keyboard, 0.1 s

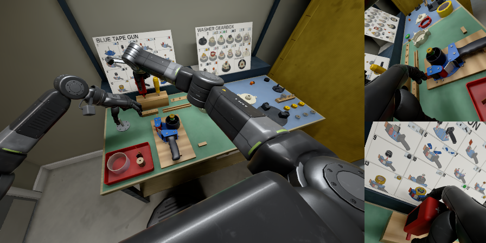R -225 406 592, -9 100 1, -11 -2 99, 73, tips 14 4 124, 24 90 126, 6 92 126, -10 41 61, -22 40 55. L -234 421 358, 0 100 0, -84 0 -55, 84, tips 15 3 125, 24 -97 126, 6 -97 125, -10 -40 66, -21 -39 60. Base. Head -22 51. Camera 577, 0 78 63, 100 0 0

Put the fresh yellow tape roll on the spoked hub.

R> z11 middle 0 -1 0 ring 0 1 2
